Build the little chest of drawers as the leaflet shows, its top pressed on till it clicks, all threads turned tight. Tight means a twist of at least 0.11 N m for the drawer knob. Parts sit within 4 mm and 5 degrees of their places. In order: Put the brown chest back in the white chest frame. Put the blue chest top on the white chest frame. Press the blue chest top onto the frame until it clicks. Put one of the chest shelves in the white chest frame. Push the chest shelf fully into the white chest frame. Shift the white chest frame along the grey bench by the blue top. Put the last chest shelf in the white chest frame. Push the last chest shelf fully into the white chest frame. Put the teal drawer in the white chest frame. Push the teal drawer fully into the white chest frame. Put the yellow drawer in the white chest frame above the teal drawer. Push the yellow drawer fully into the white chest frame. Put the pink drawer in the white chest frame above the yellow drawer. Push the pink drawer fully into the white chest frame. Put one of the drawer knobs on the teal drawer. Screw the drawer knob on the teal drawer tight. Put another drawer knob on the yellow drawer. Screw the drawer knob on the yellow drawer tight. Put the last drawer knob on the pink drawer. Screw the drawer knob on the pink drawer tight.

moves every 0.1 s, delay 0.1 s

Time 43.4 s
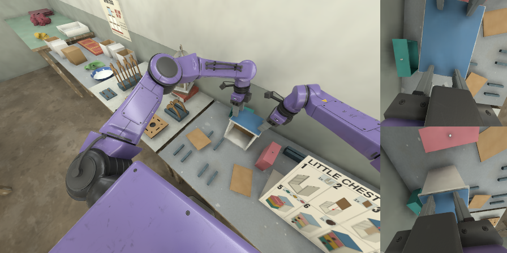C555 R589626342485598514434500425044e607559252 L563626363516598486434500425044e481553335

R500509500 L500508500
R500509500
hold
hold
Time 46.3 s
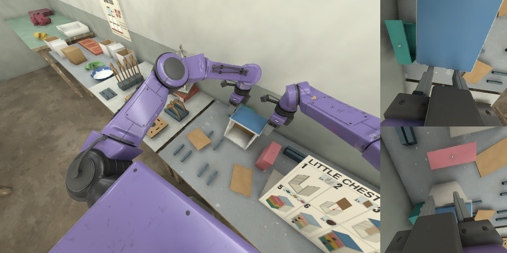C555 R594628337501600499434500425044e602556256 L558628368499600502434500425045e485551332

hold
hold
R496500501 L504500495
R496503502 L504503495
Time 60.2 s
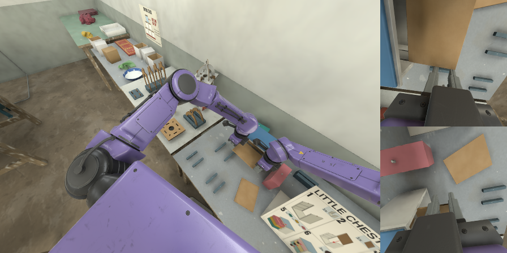C555 R587664302500600498422499438024e618564238 L561664333499600500422499438024e493561330

R508498511 L513499504
R509499512 L514499505498500499500
R509499512 L514499505
R509498512 L514499504
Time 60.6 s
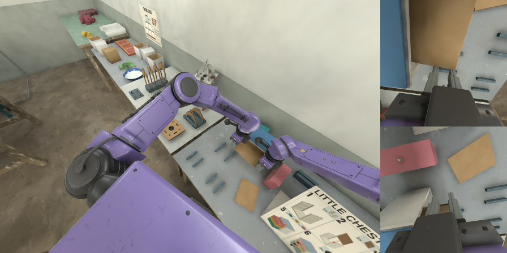C555 R590664304500600498422499438024e618565239 L564664336499600500422499438024e494563329

R506498509 L511499502
hold
hold
hold
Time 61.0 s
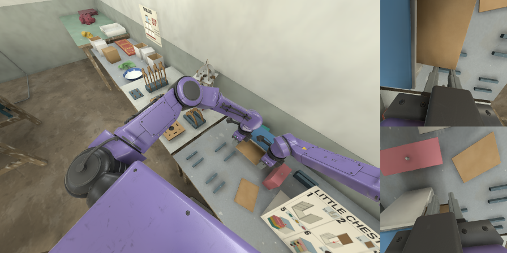C555 R593664306500600498422499438024e617565240 L567664338499600500422499438024e496565328

hold
R500499500 L500499500499500499476
R502498497 L496499502
R501489493 L488500498
R499477492 L480500493
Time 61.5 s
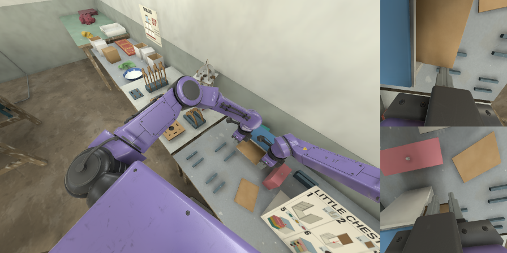C555 R593663306500600499422499438024e618565239 L566664338499600499422499438000e496565328

R496460504 L472500484e481482510
R495449521 L470499477501500499500e481477508
R504449541 L480501470507500492500e489472501
R514457553 L495503467513500485500
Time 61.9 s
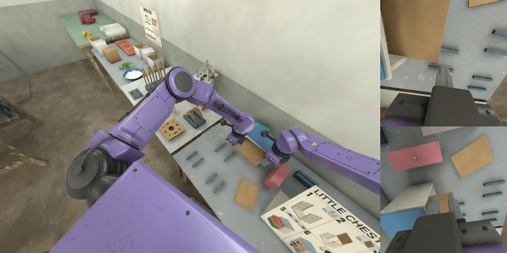C554 R592651308500600499422499438024e618560237 L558664333500600500422500437000e490560332

R522475554 L513505467517500479500
R524489549 L524504469518500477500e537466458
R523500543 L529504471518500477500e535483463
R520507539 L529503474518500477500e526502477
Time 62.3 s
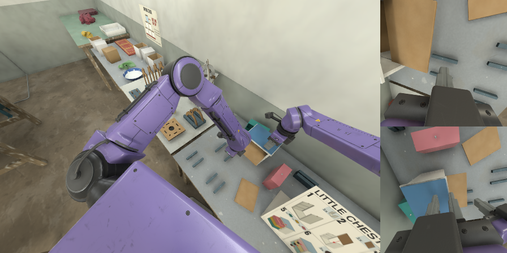C555 R599642325499600499422499438024e612558246 L562665323523596519426530440000e495548324

R516512536 L528502477517500478500e518517490
R510512526 L523500484512500482500
R505508515 L515498491507500489500
hold
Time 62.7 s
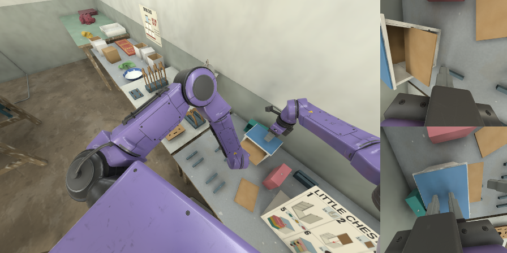C555 R604645336499600498422498438024e604565256 L570666315543584535435555448000e503551318

R502501500
hold
hold
hold
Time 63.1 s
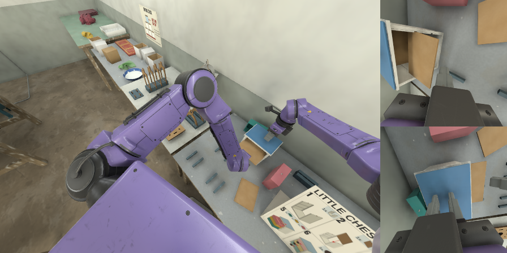C554 R604646337499600499422499438024e603566257 L571666315544582536436557449000e503552318

hold
hold
L500500500
hold
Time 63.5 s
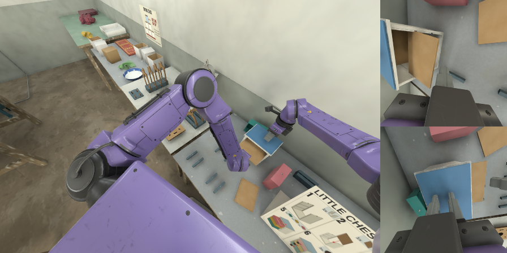C555 R604646337500600499422499438024e603566257 L571666315544582536436557449000e503552318

hold
R500505500 L504500502
R500510500 L508500504
R500510500 L512500506500499500500
L514499508
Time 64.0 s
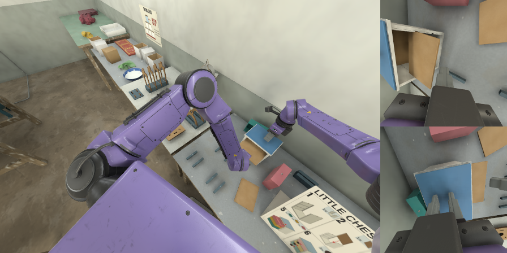C555 R604647337500600499422499438024e603567257 L572666316544582536436557448000e504552318

L516499510
L518498513e501508502
L522498518e498513507
L524499519e498514507
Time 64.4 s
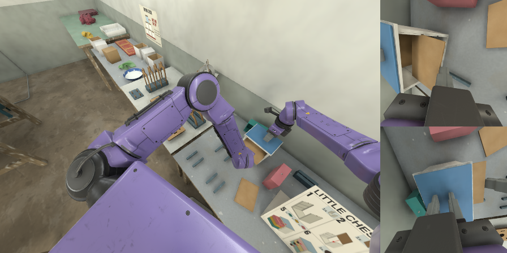C554 R604648337500600500422500438024e603567258 L577666319544582536437557448000e505553317

L525499521
L524499520
L520500517
L515500512
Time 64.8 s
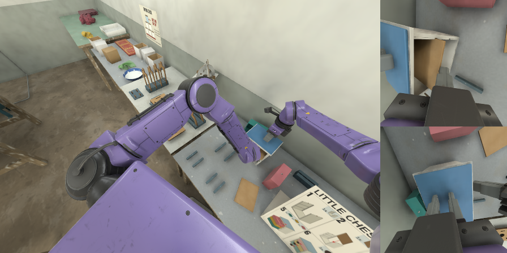C555 R604648337500600500422500438024e603567258 L585665325544582536436557448000e506558318

L509500507
hold
hold
hold
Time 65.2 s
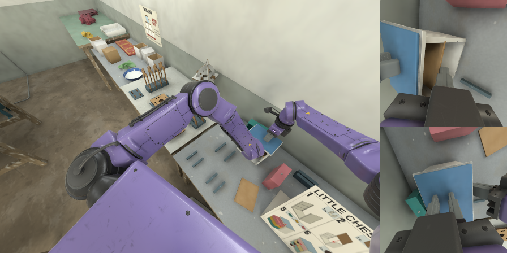C554 R604648337500600500422500438024e603567258 L588665328544582536437557448000e507559318

R499494500 L492498495
R498485500499499500500 L483495489
R490475502500497500500 L468487490497498501500
R479470503500494500500 L457477496494496503500e474466514
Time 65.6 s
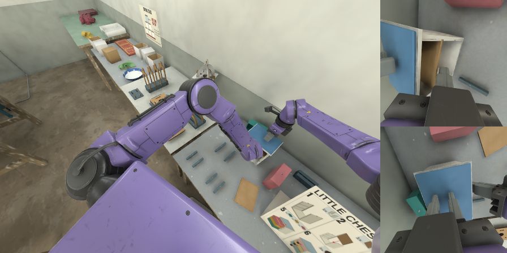C555 R604645337500600499422499437024e603566257 L585664326544582536436557448000e505558317

R464469506501489500500 L450468508491495505500e463458518
R453472508500486500500 L447463518490494507500e456457518
R454478508500486500500 L449461527489493508500e452459517
R463484507500489500500 L452461533489493509500e448466517
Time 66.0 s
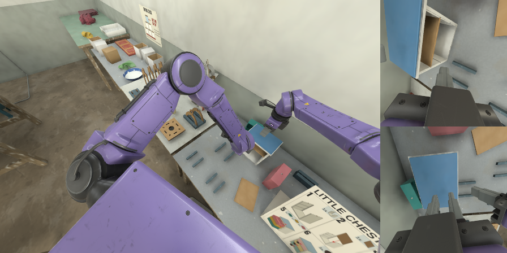C555 R593636339500600500430500429024e601560258 L569654329538587531437549439000e496545323

R478491504 L458460536489493508500e446476518
L465461536489493508500e447487519
R497498500 L473466531491494507500
L481473526493496505500
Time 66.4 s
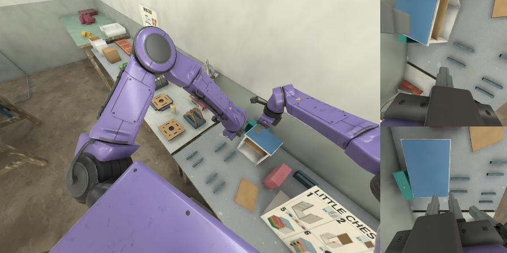C555 R585633340500600500436500424024e598558260 L556641340528593523439535429000e478536328

L489484516496498503500
hold
L499497502
hold
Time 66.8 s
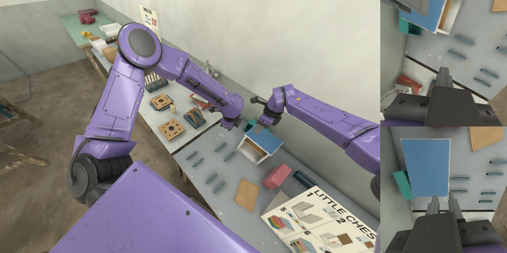C555 R585632340500600500435500424024e598558260 L552636346524595519439530426000e470536331

hold
hold
B501500496
B504500484
B509500467
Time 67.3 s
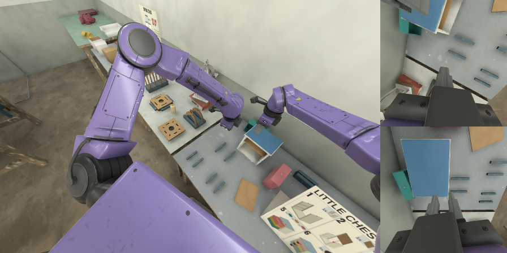C555 R585632340500600500435500424024e598558260 L552636346524595519439530426000e470536331

R503501499 B514499449
L504501500 B517499436
B519499428
R502500499 L503500499 B519499427
